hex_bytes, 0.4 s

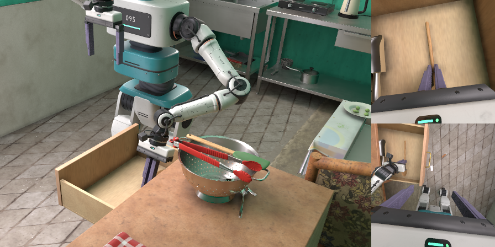R -260 480 1365, 0 100 0, -84 0 54, 128. L -81 885 1140, -19 94 -28, -84 0 55, 10. Camera 1597, 3 47 88, 100 -7 0

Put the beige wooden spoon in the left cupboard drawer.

8008008008008008000008037FF7F4800800800BC3
